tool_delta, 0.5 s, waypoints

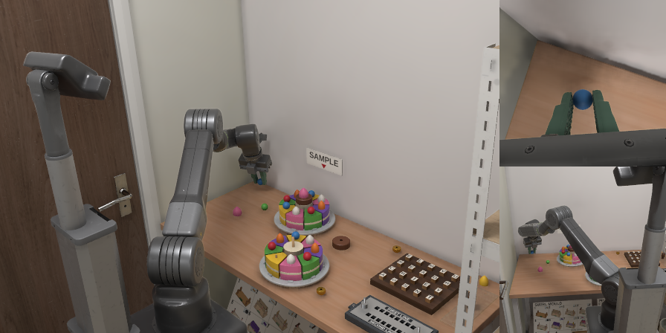R -23 948 1953, 14 94 31, 91 0 -41, 24. Base. Camera 999, -3 41 91, 100 7 0

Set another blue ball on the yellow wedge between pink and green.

R355592401512499469476 B500500500
